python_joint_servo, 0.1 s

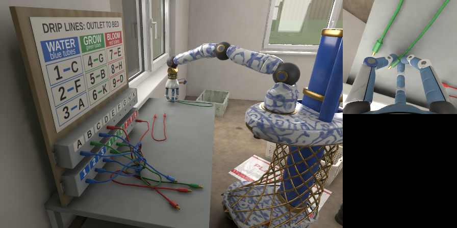R joints 55 72 26 44 -26 69 -110, 503 -461 28, 0 0 -100, 28 96 0, 6, tips 0 -16 146, 7 6 145, -5 6 143. Torso joints 513. Base. Camera 755 881 529, -17 -90 -40, -98 18 0
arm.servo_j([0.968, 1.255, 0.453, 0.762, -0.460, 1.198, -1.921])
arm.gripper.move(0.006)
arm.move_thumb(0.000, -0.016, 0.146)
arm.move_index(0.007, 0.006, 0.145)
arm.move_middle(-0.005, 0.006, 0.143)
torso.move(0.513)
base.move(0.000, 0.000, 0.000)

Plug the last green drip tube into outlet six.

arm.servo_j([0.968, 1.242, 0.455, 0.762, -0.456, 1.212, -1.923])
arm.gripper.move(0.000)
arm.move_thumb(0.000, -0.002, 0.139)
arm.move_index(-0.007, -0.004, 0.134)
arm.move_middle(0.004, -0.003, 0.135)
